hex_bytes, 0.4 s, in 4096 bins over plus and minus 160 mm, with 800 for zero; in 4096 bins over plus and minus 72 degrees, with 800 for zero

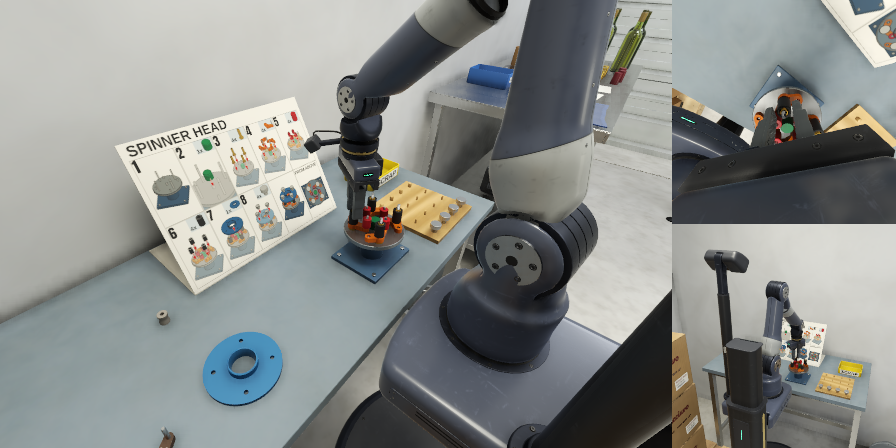R 51 384 571, 0 100 -1, -26 1 97, 25. Base. Camera 1314, 2 60 80, 100 -3 0

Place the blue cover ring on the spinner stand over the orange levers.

95C6C558D7FE7FF7E575D800800800
